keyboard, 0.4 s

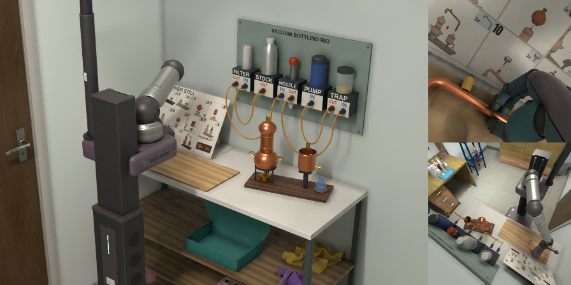R -230 1328 2989, 0 100 0, 72 0 69, 7, tips 15 36 124, 24 58 126, 6 58 125, -10 40 66, -22 39 59. Base. Camera 1354, 0 40 92, 100 -1 0

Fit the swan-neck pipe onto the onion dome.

> x7 thumb 0 5 0 index -1 -3 0 middle 0 -2 -1 ring 0 0 -5 little 1 0 -3
